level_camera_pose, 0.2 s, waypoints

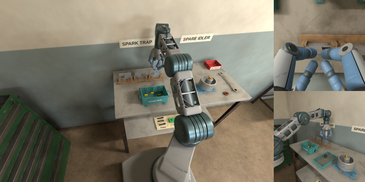R 141 543 714, 0 100 0, -81 0 58, 20, tips 0 -21 155, 18 0 154, 0 18 154, -18 0 154. Base. Camera 650, 0 75 66, 100 0 0
R535636428500600500419500558020t500500500i500500500m500500500r500500500 B500500500

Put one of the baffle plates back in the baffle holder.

R535641428500600500419500558008t500503499i495500498m500495498r505500498
